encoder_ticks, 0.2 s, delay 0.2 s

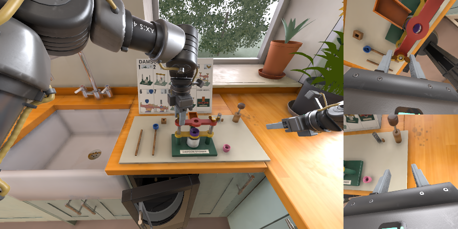R joints 135 80 -121 127 -62 -9 -57, 509 -436 159, 65 14 -74, 22 -98 1, 52. L joints 133 -12 -128 80 -48 49 -66, 525 -38 187, 0 0 -100, -96 -29 0, 42. Torso joints 848. Base. Camera 137 -2 510, 79 -1 -62, -1 -100 0
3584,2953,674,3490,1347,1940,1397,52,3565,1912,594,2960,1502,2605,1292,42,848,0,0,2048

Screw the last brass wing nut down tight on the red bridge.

3584,2952,674,3492,1346,1939,1401,52,3572,1912,583,2970,1519,2603,709,36,848,0,0,2048
